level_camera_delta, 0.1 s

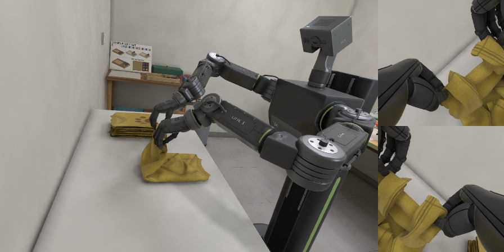R -63 335 776, -17 97 -19, -89 -24 -39, 0, tips 13 40 101, 14 51 105, 3 48 105, -10 44 102, -24 45 92. L -34 335 656, -24 97 8, 97 24 7, 0, tips 14 -40 101, 13 -51 106, 4 -48 105, -11 -43 102, -24 -44 92. Base. Camera 472, 6 37 93, 99 -15 0

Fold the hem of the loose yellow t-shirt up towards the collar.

R521506506496500510500t504520488i503482493m501492496r500501500l501500500 L521505507500500511500t503480488i503520492m500509496r500499500l500500500
